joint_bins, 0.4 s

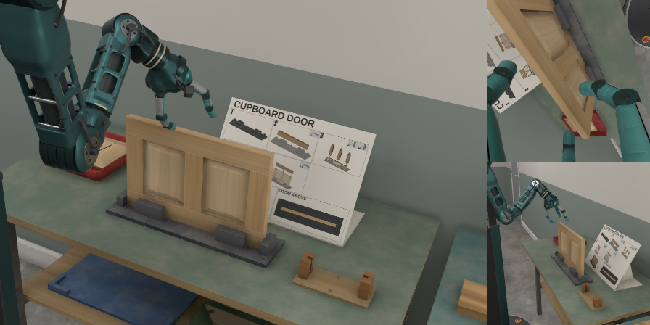R joints -83 10 125 -41 -97 -127, 212 385 343, 12 29 -95, -95 -24 -20, 104, tips 0 -79 152, 21 12 152, -67 39 152. Torso joints 841. Base. Camera 566 -855 905, -14 88 -46, 98 19 7

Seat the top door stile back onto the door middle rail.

done
